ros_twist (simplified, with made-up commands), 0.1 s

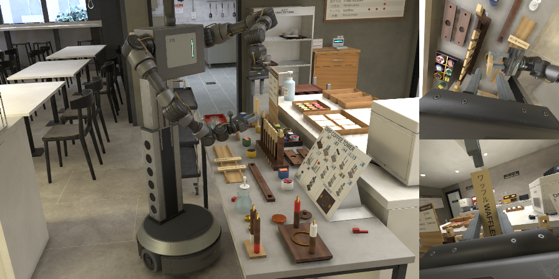R 514 163 260, 44 83 33, 88 -47 0, 35. L 517 168 385, 0 0 -100, -47 -88 0, 34. Base. Camera 1722 -1397 855, -66 66 -35, 71 70 -3

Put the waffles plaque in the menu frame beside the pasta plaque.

right_twist: {linear: {x: 0.000, y: 0.000, z: 0.000}, angular: {x: 0.00, y: 0.00, z: 0.00}}
right_gripper: {position: 0.025}
left_twist: {linear: {x: -0.002, y: 0.000, z: -0.066}, angular: {x: 0.00, y: 0.00, z: 0.00}}
left_gripper: {position: 0.034}
cmd_vel: {linear: {x: 0.000, y: 0.000}, angular: {z: 0.00}}
